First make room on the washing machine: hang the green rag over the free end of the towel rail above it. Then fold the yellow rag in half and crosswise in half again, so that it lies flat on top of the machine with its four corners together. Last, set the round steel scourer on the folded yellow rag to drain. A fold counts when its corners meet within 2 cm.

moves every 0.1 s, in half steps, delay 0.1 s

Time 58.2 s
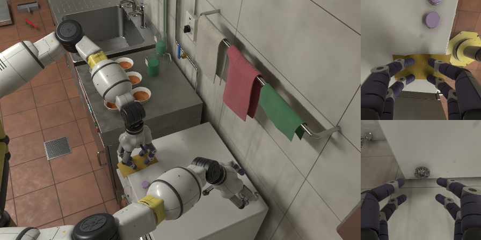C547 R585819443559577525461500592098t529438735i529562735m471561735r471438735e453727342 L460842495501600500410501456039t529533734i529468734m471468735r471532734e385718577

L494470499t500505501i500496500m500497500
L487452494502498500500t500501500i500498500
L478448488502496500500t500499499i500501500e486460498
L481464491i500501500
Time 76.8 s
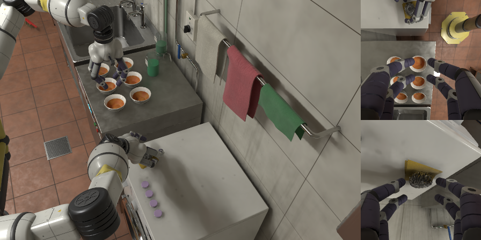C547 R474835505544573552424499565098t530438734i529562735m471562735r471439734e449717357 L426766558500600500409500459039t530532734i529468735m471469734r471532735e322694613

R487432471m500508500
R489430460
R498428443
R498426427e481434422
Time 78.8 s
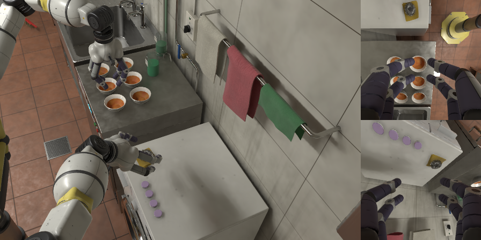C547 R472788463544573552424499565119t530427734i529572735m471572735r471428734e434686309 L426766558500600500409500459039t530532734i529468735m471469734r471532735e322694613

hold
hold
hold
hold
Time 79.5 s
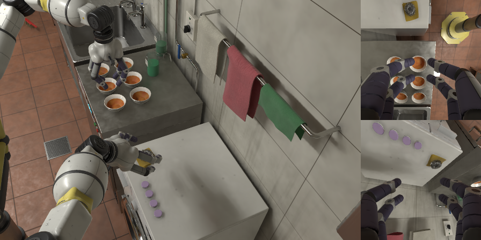C547 R472788463544573552424499565119t530427734i529572735m471572735r471428734e434686309 L426766558500600500409500459039t530532734i529468735m471469734r471532735e322694613

done
